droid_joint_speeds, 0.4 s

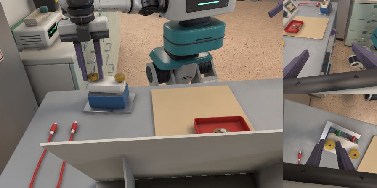R joints 125 79 -104 84 -86 111 -164, 398 -540 104, 0 0 -100, 19 98 0, 36. L joints 74 48 -44 94 124 -87 141, 451 110 188, -9 -82 -56, -100 4 9, 128. Torso joints 239. Camera 1065 -589 449, -80 24 -55, 32 95 -6

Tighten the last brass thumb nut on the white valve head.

[0.00, 0.00, 0.00, 0.00, 0.00, 0.00, -0.02, 0.84, 0.00, 0.00, 0.00, 0.00, 0.00, 0.00, 0.00, 0.00, 0.000]
